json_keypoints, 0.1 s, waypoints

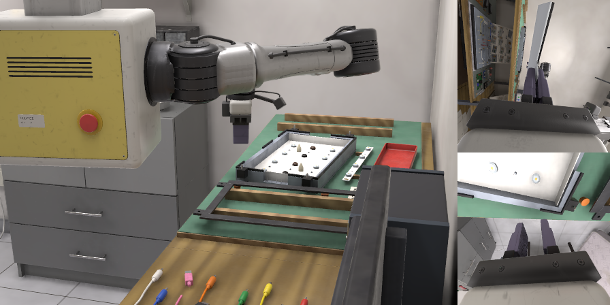R 421 -272 115, -2 1 -100, -100 -10 2, 26. L 573 290 99, 27 -96 2, 0 2 100, 2. Base. Camera -1137 -469 586, 94 14 -31, 14 -99 -2
{"right": {"points": [422.9, -273.2, 234.5, 443.6, -269.9, 114.1, 397.6, -274.4, 115.0]}, "left": {"points": [540.1, 405.4, 96.4, 572.9, 290.2, 109.7, 572.9, 289.8, 88.1]}, "base": [0.0, 0.0, 0.000]}

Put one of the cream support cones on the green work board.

{"right": {"points": [423.2, -329.4, 227.0, 445.3, -330.1, 106.8, 399.1, -328.1, 107.2]}, "left": {"points": [540.3, 404.8, 94.3, 573.0, 289.9, 109.0, 573.0, 289.0, 89.0]}, "base": [0.0, -0.1, 0.000]}
